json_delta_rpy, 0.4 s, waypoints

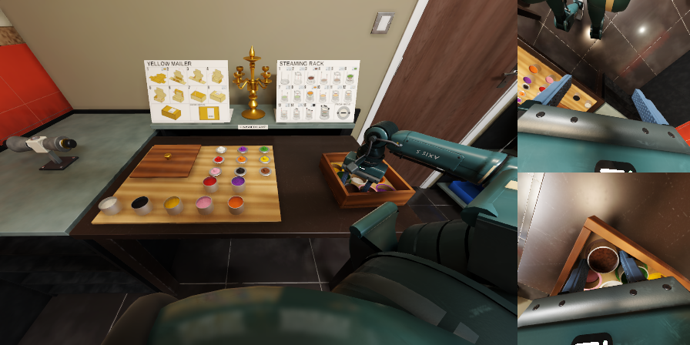R 294 -526 46, 0 0 -100, 95 32 0, 57. L 263 235 419, 0 0 -100, 0 100 0, 110. Base. Head -30 42. Camera 102 -42 486, 64 -37 -67, -50 -87 0

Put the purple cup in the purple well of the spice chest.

{"right": {"position": {"x": 0.5, "y": 0.7, "z": 18.1}}, "base": {"forward": -0.1, "left": 0.0, "turn_left": 0.0}, "head": {"pan": 0.1, "tilt": 0.0}}
